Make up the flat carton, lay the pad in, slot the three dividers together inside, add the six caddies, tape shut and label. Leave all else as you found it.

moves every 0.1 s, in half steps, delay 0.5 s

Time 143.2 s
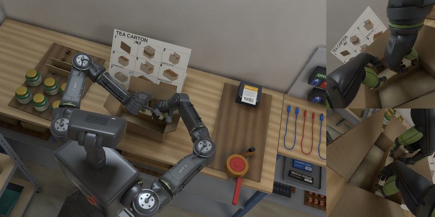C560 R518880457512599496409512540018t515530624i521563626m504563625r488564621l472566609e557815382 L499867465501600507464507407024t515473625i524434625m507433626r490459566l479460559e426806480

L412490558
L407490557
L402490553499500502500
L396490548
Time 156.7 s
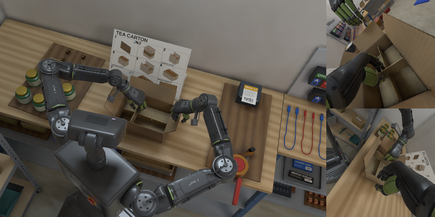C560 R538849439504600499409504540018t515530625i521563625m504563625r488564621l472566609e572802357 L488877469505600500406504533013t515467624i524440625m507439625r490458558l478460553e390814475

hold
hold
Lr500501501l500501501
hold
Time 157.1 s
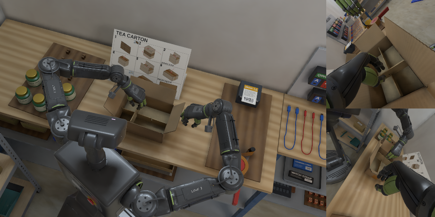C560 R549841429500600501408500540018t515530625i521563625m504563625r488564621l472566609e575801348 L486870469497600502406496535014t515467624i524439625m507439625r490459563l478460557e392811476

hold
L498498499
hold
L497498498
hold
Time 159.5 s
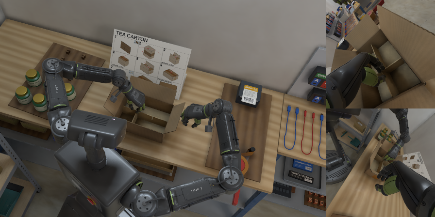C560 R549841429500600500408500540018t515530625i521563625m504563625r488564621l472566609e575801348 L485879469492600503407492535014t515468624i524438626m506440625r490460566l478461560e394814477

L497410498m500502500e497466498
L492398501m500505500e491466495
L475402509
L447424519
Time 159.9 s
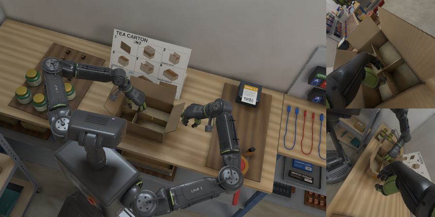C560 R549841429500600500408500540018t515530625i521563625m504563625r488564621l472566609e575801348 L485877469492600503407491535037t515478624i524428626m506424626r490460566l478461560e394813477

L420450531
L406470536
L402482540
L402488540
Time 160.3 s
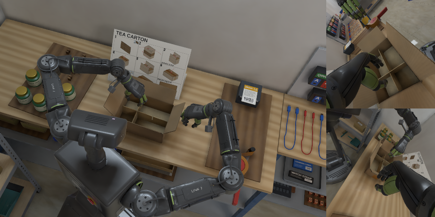C560 R549842429500600500408500540018t515530625i521563625m504563625r488564621l472566609e575801348 L484858470492600503407492535044t515482624i524424625m506423625r490460566l478461560e392807476

L404490542499496502500
L404492544500490500500
L408496550500482500500
L413500556500470500500
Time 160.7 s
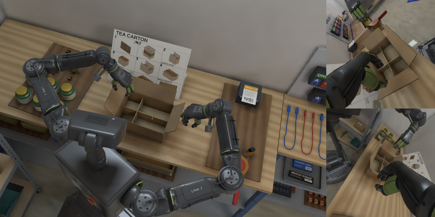C560 R549841429500600500408500540018t515530625i521563625m504563625r488564621l472566609e575801348 L466848477492600503407492535044t515483624i524424625m506423625r490460566l478461560e379807470

L419504561501458498500
L429510561501450498500
L439512561501448498500e477514471
L442512561504446498500e483514476
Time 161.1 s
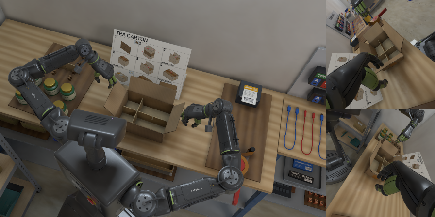C560 R549841429500600500408500540018t515530625i521563625m504563625r488564621l472566609e575801348 L445847487493600503405492530044t515483624i524424625m506423625r490460566l478461560e365810460

L443512560504446498500e486510479
L443512560504446498500e488504480
L443512560501446498500e491500488
L443512560501446498500e495502491
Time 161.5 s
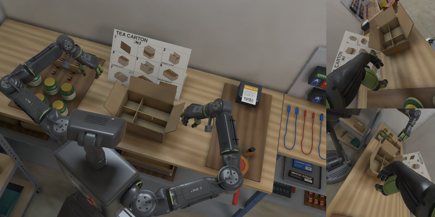C560 R549841429500600500408500540018t515530625i521563625m504563625r488564621l472566609e575801348 L430848499493600501400493503044t515483624i524424625m506423625r490460566l478461560e357812452

L442514561504446498500
L442512561504446498500
L442512558501446498500
L443512560502446497500
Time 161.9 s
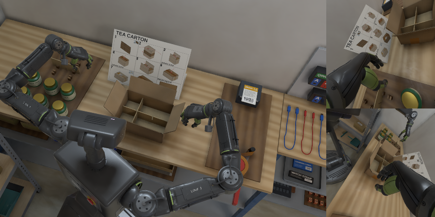C560 R549841429500600500408500540018t515530625i521563625m504563625r488564621l472566609e575801348 L416852514496600500409496459044t515483624i524424625m506423625r490460566l478461560e353815447

L443518560504450498500
L441536556503458500500
L447552548503472500500
L458556534502486501500
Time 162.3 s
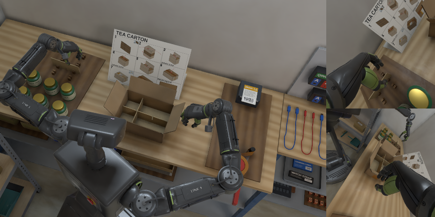C560 R549841429500600500408500540018t515530625i521563625m504563625r488564621l472566609e575801348 L404855526498600499429498430044t515483624i524424625m506423625r490460566l478461560e352815445

L474544520
L489522507
hold
L501496496
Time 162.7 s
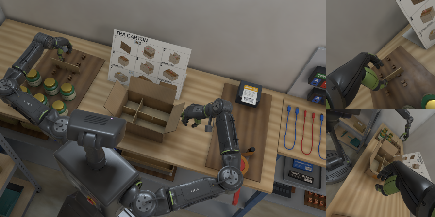C560 R549841429500600500408500540018t515530625i521563625m504563625r488564621l472566609e575801348 L390862541500600499462499408044t515483624i524424625m506423625r490460566l478461560e354813448

hold
L501504496t500496500i500505500m500505500
L502524497
L502544497t500496500i500505500
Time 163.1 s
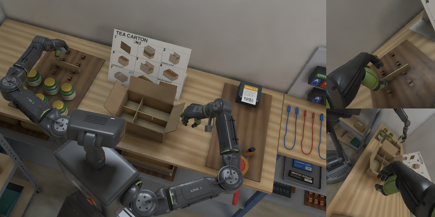C560 R549841429500600500408500540018t515530625i521563625m504563625r488564621l472566609e575801348 L385870545500600500465499406044t515483624i524424625m506423625r490460566l478461560e356813451

L502552497501502498500t500496500i500505500m500504500
L501550496i500505500m500504500
L500538497t500497500i500505500m500504500
L500524497t500496500i500505500m500504500
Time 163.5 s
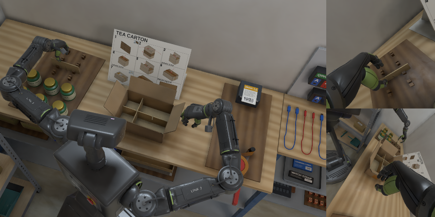C560 R549841429500600500408500540018t515530625i521563625m504563625r488564621l472566609e575801348 L385871545500600500465500406040t515481624i524426625m506426625r490460566l478461560e356813451

Li500505500m500504500
Lt500496500i500505500m500504500
Lt500496500i500505500m500504500
Lt500496500i500505500m500504500
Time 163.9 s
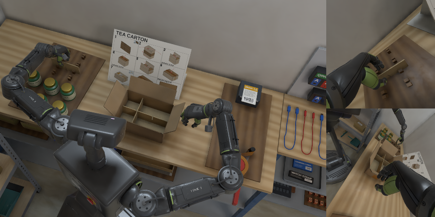C560 R549841429500600500408500540018t515530625i521563625m504563625r488564621l472566609e575801348 L385883545500600500464500407030t515477624i524432625m506431625r490460566l478461560e357813452

Lt500496500i500505500m500504500
Lt500496500i500505500m500505500
Lt500496500i500505500m500505500
Lt500496500i500506500m500505500
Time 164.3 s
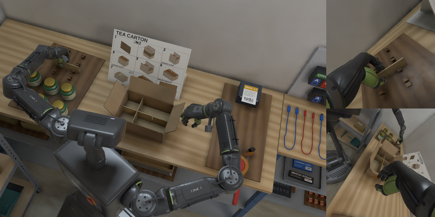C560 R549841429500600500408500540018t515530625i521563625m504563625r488564621l472566609e575801348 L385885545500600500464500407021t515473624i524438625m506436625r490460566l478461560e358813453

Lt500496500m500505500
Lt500496500m500505500
Lt500496500m500505500
L501492496t500499500i499502499m500501500
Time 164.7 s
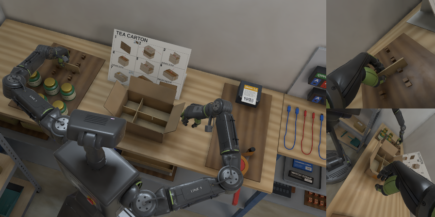C560 R549841429500600500408500540018t515530625i521563625m504563625r488564621l472566609e575801348 L385885545500600500464500407012t515469624i524443626m506440625r490460566l478461560e358813453

L501478496t500496499i499505499m500501499r500500499l501500499
L500456497t501491496i498507497m500503497r500500497l501499498
L500428497t501487495i498508497m500505497l501500497
L504410495r500500497l501500497e493504487
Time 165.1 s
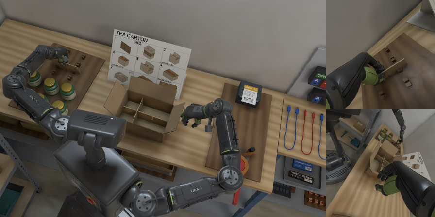C560 R549841429500600500408500540018t515530625i521563625m504563625r488564621l472566609e575801348 L385885545500600500464500407002t515464624i524448626m506447625r490460566l478461560e358813453

L505400494r500500497l501500497e493504492
L514398488500504500500m499505498r500500497e498504496
L533406475500510500500r500500497l500500498
L552422462500516500500r500500497l500500498
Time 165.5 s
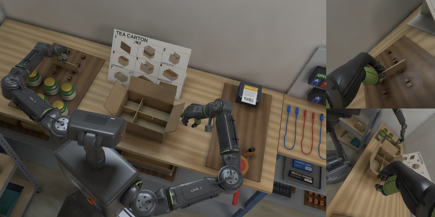C560 R549841429500600500408500540018t515530625i521563625m504563625r488564621l472566609e575801348 L385879545500600500464500407000t515463624i524449626m506448624r490460564l479461558e357813452

L568442449499522502500
L577456444500526500500r500499498l500499498
L581462442498526499500
L581462442498526499500
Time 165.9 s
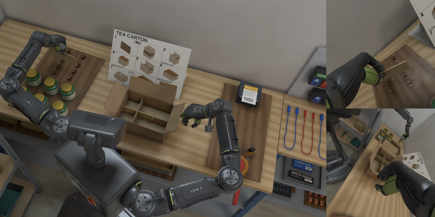C560 R549841429500600500408500540018t515530625i521563625m504563625r488564621l472566609e575801348 L388858543500600501462501407000t515462624i524450625m506448625r490460561l479461555e355814449

L583462440500526500500r499499499l500499499
L581464439500526500500
L581468439498528499500
L583474440498528499500r500499499l500499499
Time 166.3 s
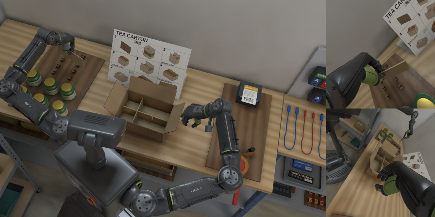C560 R549841429500600500408500540018t515530625i521563625m504563625r488564621l472566609e575801348 L403846533500600501447501415000t515462624i524450625m506448625r491460558l479460553e354814448

L585480440500526500500
L587486438500526500500
L585490437500528500500r500499499
L584494439498528499500
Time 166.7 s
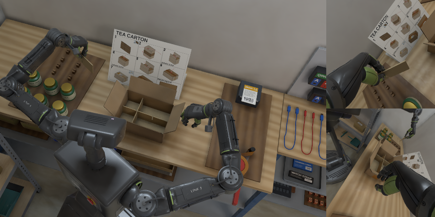C560 R549841429500600500408500540018t515530625i521563625m504563625r488564621l472566609e575801348 L420839521500600501432500427000t515462624i524450625m506448625r490459557l478459552e355813449

L585496437498528499500
L585498437500528500500
L585498437500528500500e542484533
L585498437500526500500e548480535
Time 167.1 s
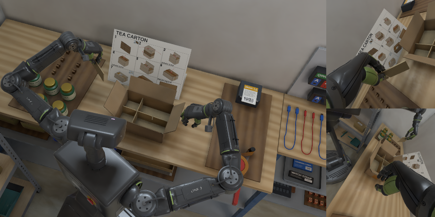C560 R549841429500600500408500540018t515530625i521563625m504563625r488564621l472566609e575801348 L439836508500600501418500442000t515462624i524450625m506448625r490458556l478458551e359811454

L587496438501526498500e553480536
L585498437498528499500
L585496437498528499500
L585496440501528498500
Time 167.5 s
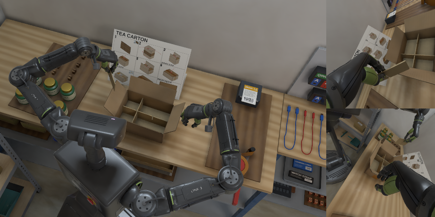C560 R549841429500600500408500540018t515530625i521563625m504563625r488564621l472566609e575801348 L457835495500600500408500461000t515462624i524450625m506448625r490457556l478458551e366809461

L585498437501528498500
L585498437500526500500e585484528
L585498437500526500500e588482524
L580498441500526500500e588486518
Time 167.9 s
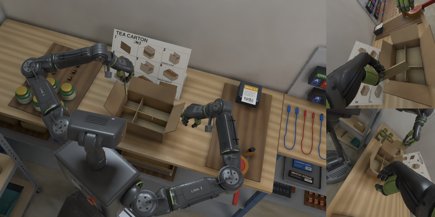C560 R549841429500600500408500540018t515530625i521563625m504563625r488564621l472566609e575801348 L476835482500600500402500480000t515462624i524450625m506448625r490457556l478458551e378805469

L567498451500522500500e573488511
L546498465501514498500
L521496483500508497500
hold
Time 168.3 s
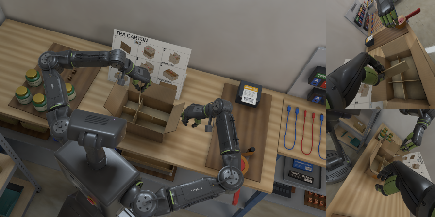C560 R549841429500600500408500540018t515530625i521563625m504563625r488564621l472566609e575801348 L493835471500600500400500498000t515462624i524450625m506448625r490457556l478458551e395802476

L497498498
hold
hold
hold
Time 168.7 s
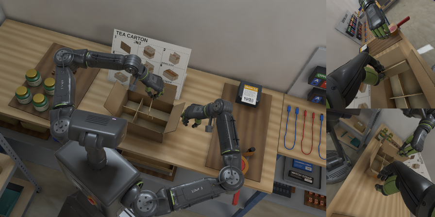C560 R549842429500600500408500540018t515530625i521563625m504563625r488564621l472566609e575801348 L508835460500600500401500515000t515462624i524450625m506448625r490457556l478458551e411799479

L500518500495492496500
L500540503492484491500
L499560504492488491500
L500572503495494493500
L500580500
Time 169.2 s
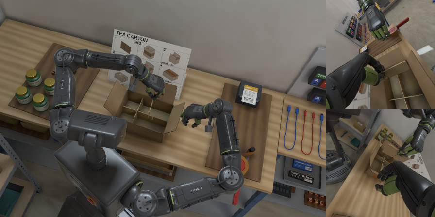C560 R549841429500600500408500540018t515530625i521563625m504563625r488564621l472566609e575801348 L508835460500600500401500516000t515462624i524450625m506448625r490457556l478458551e412799479

L498576499498502499500
L500566497498512499500e500528503
L500552497500522500500e509518502
L500534497501526498500
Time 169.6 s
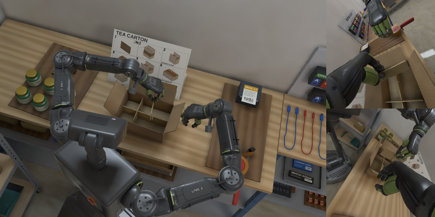C560 R549841429500600500408500540018t515530625i521563625m504563625r488564621l472566609e575801348 L509843461505600495400505508000t515462624i524450625m506448625r490457556l478458551e408804480

L498518496501524498500
L500504497500514500500
hold
hold
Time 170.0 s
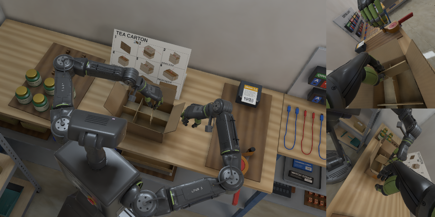C560 R549841429500600500408500540018t515530625i521563625m504563625r488564621l472566609e575801348 L509860461506600493401507511000t515462624i524450625m506448625r490457556l478458551e408811480

hold
L500498497
hold
L498500499
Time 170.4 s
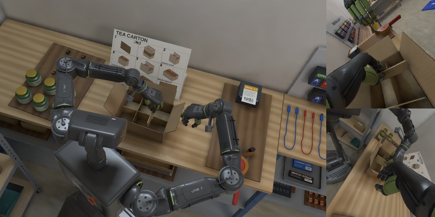C560 R549841429500600500408500540018t515530625i521563625m504563625r488564621l472566609e575801348 L509865461505600493404507526000t515462624i524450625m506448625r490457556l478458551e409814480

L497504500501502498500t503489497m500506497
L498512503
L499518502
L498526499
L498530499
L498532499
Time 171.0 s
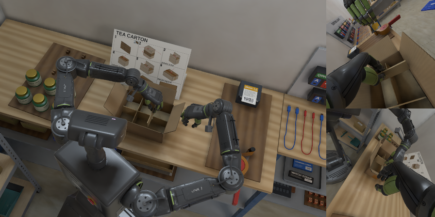C560 R549841429500600500408500540018t515530625i521563625m504563625r488564621l472566609e575801348 L509865461505600493404507527000t515462624i524450625m506448625r490457556l478458551e409814480

L500536497
L500532497
L498526499
L498514499
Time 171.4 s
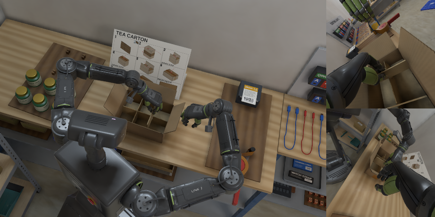C560 R549841429500600500408500540018t515530625i521563625m504563625r488564621l472566609e575801348 L509870461506600493404507527000t515463624i524450625m507449625r490457556l478458551e409816480

hold
hold
hold
Lt501494498i499503499m499503499
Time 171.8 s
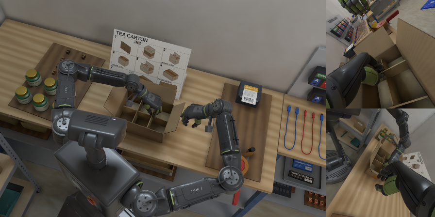C560 R549841429500600500408500540018t515530625i521563625m504563625r488564621l472566609e575801348 L509877462506600493404507527000t516463624i524450625m507449624r490457556l478458551e409819480

L497498498t501500500i500501500m500501500
Lt500502500i500498500m500498500
Lt500504500i501493501m501496500
Lt500506500i500489500m500491500r500501502l500501501
Lt500506500m500492500r500503503l501503503
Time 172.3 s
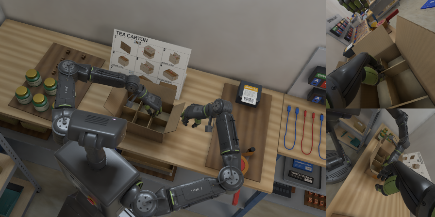C560 R549841429500600500408500540018t515530625i521563625m504563625r488564621l472566609e575801348 L509878462506600493404507527000t516463624i524450625m507449625r490457556l478458551e410820480

Lt500501500i499495499r500502506l500501504
Lr500501504l500501503
Lr500500503l500499504
Lm500500501r500500502l501501504
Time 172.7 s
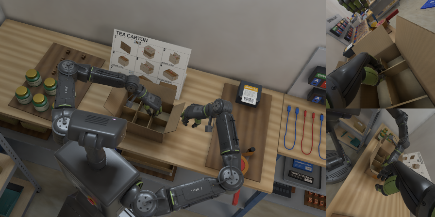C560 R549841429500600500408500540018t515530625i521563625m504563625r488564621l472566609e575801348 L508878462506600493404507527005t515466624i524445626m507446625r490457556l478458551e409820480

L498494499r500500502l501501504
L496488499r500500502
L496476499r500500502
L496462502r500500502l500500501
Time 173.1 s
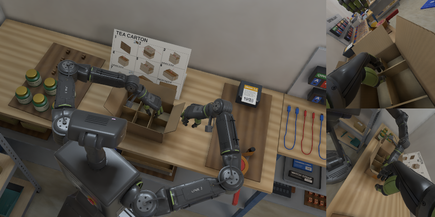C560 R549841429500600500408500540018t515530625i521563625m504563625r488564621l472566609e575801348 L508878462506600493404507527015t515469624i524438625m507439625r490460561l478460555e409820480

L494460501503502505500r500500502
L490472500510506513500e518470504
L490488497514510518500
L490496497512510517500
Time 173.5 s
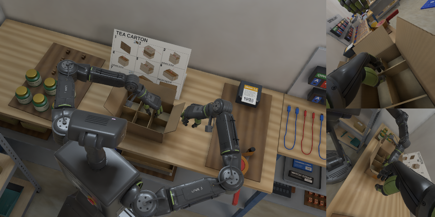C560 R549841429500600500408500540018t515530625i521563625m504563625r488564621l472566609e575801348 L508877462506600493404507527014t515468624i524438625m507439626r490460564l479461559e409820480

L492498497510508513500
L494498498
hold
hold
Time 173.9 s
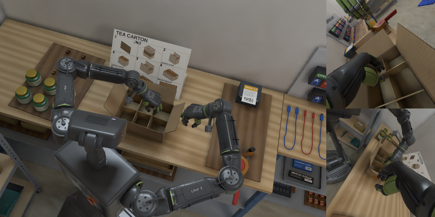C560 R549841429500600500408500540018t515530625i521563625m504563625r488564621l472566609e575801348 L506871462501600496404502529014t515468624i524438625m507439626r490460566l479461560e409815480

hold
L498506496500496500500
L495514496500494500500
L495520496
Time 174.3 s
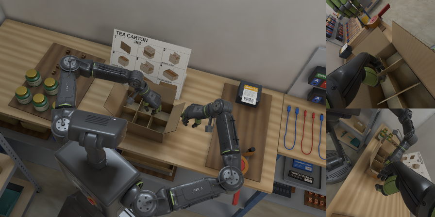C560 R549841429500600500408500540018t515530625i521563625m504563625r488564621l472566609e575801348 L505871462492600504407491535014t515468624i524438625m507439626r490460566l479461560e413813480

L498522496500500500500
L501526496500502500500
L501528496500504500500
L501526498m500499500
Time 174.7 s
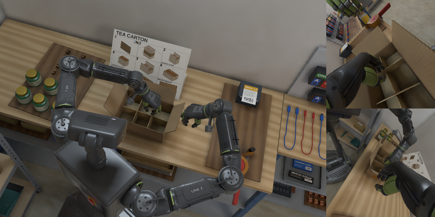C560 R549841429500600500408500540018t515530625i521563625m504563625r488564621l472566609e575801348 L504872462492600503406491533014t515468624i524438625m507439626r490460566l479461560e413813480

L501520498m499498500
L500512497i501499501
Lm500499500
L497504498499502502500i501497501
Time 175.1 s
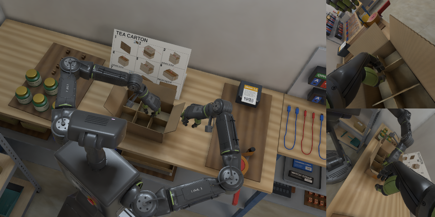C560 R549841429500600500408500540018t515530625i521563625m504563625r488564621l472566609e575801348 L504877462492600503406491533013t515468624i523439625m507440625r490460566l479461560e413815480

Li501496501
hold
L497502498i501495501
L497490498i501495502
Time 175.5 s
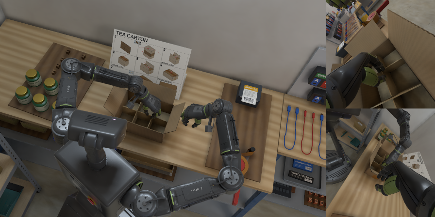C560 R549841429500600500408500540018t515530625i521563625m504563625r488564621l472566609e575801348 L505879462492600503406492534013t515468624i523441625m506439625r490460566l479461560e413817480

L498474496i501495502
L500446497i500499500
L500424497i499502499
L498408499e498456499
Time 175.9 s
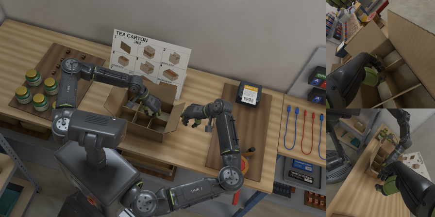C560 R549841429500600500408500540018t515530625i521563625m504563625r488564621l472566609e575801348 L505879462492600503406492534013t515468624i523441625m506439625r490460566l479461560e414817480

L498402499
L500414497i500501500
L500436497
L498464499
